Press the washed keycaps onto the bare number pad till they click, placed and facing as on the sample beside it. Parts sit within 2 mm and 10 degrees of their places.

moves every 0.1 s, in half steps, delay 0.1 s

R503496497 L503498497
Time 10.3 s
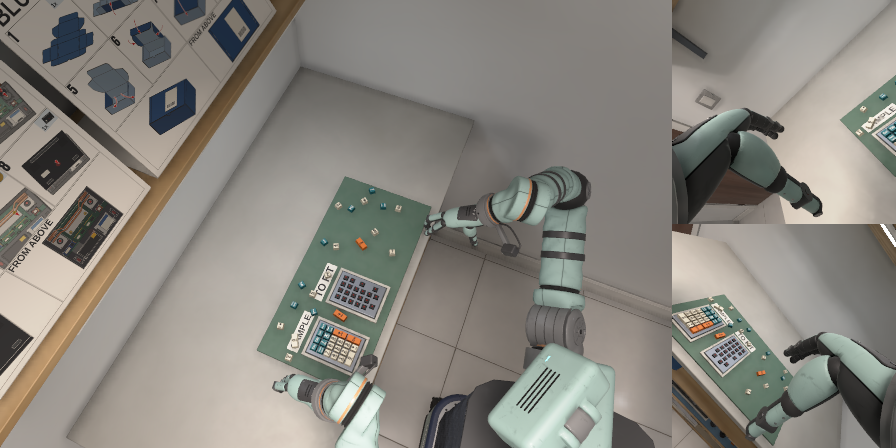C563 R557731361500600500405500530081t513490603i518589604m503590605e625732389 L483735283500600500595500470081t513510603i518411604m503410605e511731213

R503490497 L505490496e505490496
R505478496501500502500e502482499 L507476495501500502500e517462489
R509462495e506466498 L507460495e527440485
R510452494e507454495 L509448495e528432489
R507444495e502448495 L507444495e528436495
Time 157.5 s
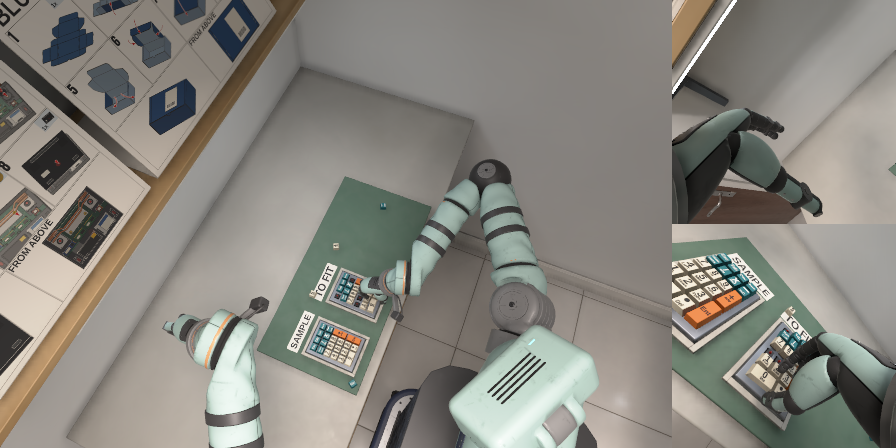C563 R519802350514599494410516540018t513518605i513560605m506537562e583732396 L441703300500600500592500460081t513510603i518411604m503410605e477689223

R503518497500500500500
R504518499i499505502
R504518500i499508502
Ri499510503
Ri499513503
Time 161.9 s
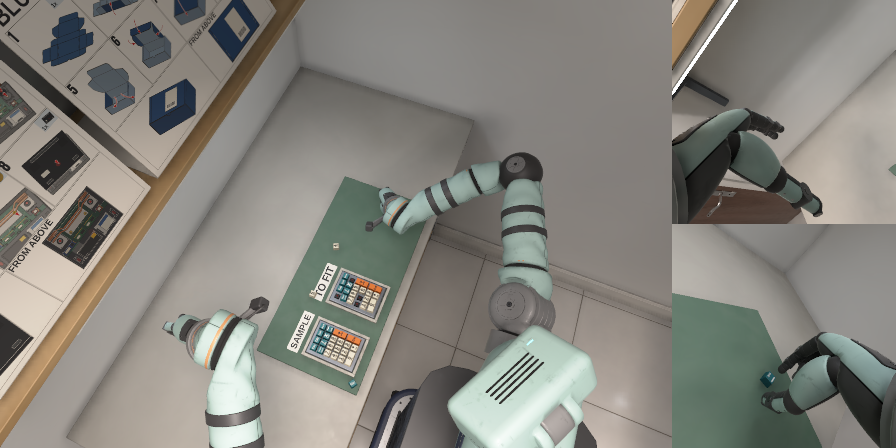C563 R529803422499599513493487599018t513518605i513561606m506537562e596726395 L441703300500600500592500460081t513510603i518411604m503410605e477689223

R505520524504514500500
R501504504
hold
hold
hold
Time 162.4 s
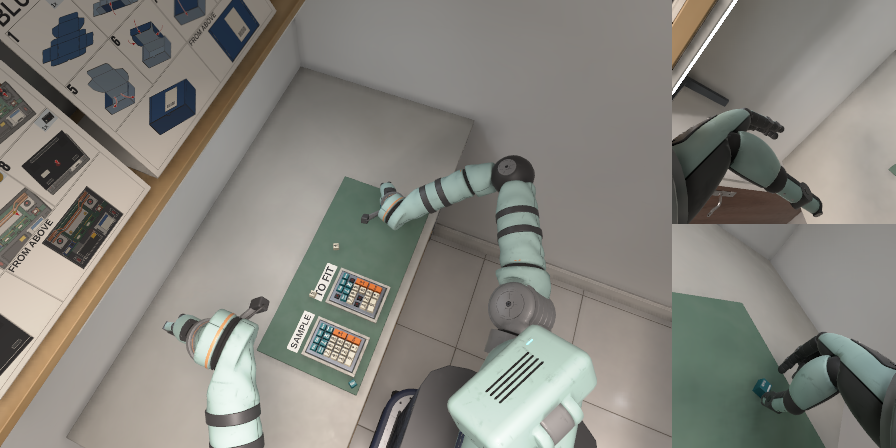C563 R529806425500599515499485599018t513518605i513561606m506537562e595728396 L441703300500600500592500460081t513510603i518411604m503410605e477689223

R499498498
R499502498t500505500i500494500
R497512499t500506500
R497518497502502499500t500506500i500493500
R499512498t500505500i500493500
R501506497t500505500i500493500
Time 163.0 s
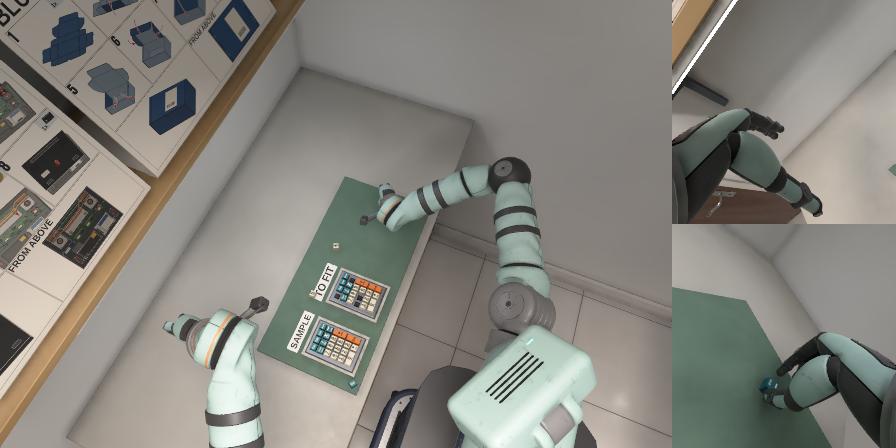C563 R529809425500599516500484599010t513524605i513554606m506537562e593730396 L441703300500600500592500460081t513510603i518411604m503410605e477689223

Rt500506500i501493500
Rt500502499i501497499
Rt500504498i501495498m500500499
Rm500500498
R501496497m500500497
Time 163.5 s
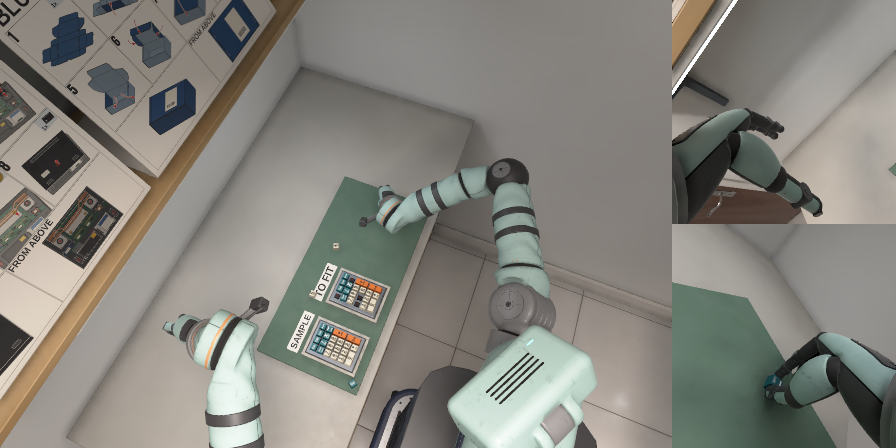C563 R529810425500599516500484599005t513526605i513550606m506537562e593731396 L441703300500600500592500460081t513510603i518411604m503410605e477689223

R501490497
R501478497
R500466494500496500500
R497458486500486500500
R493458477501470502500
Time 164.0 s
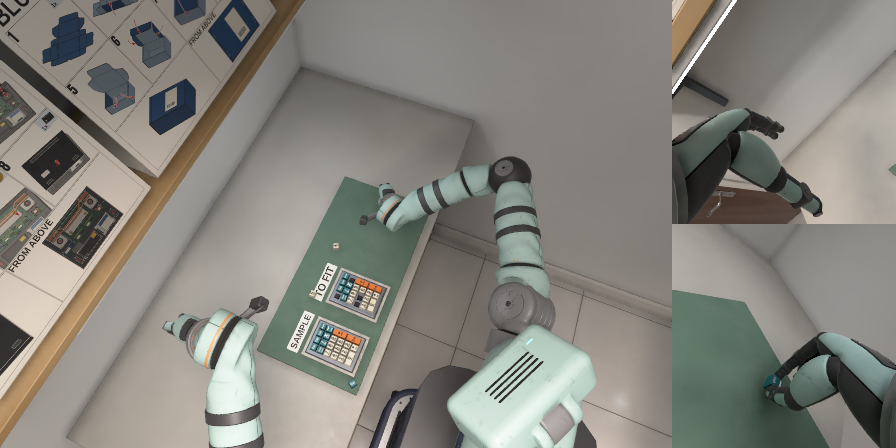C563 R528805425500599516497484599005t513526604i513550606m506537559e595727395 L441703300500600500592500460081t513510603i518411604m503410605e477689223

R487464462503452501500
R483472451503438501500
R481484445503428501500
R480494443503426501500
R480498443501426502500
